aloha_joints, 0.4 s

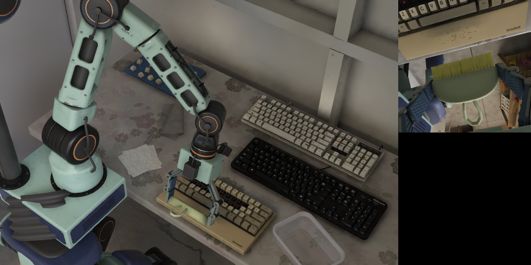R joints 4 20 -61 130 3 48 -67, 133 -293 106, -30 1 -95, 2 -100 -1, 120. Torso joints 252. Base. Camera -599 -873 1332, 56 42 -71, 60 -80 0
[0.067, 0.348, -1.056, 2.268, 0.047, 0.842, -1.170, 0.87, 0.252, 0.000, 0.000, 0.000]

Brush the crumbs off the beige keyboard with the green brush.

[0.089, 0.366, -1.063, 2.273, 0.036, 0.823, -1.175, 0.78, 0.252, 0.000, 0.000, 0.000]
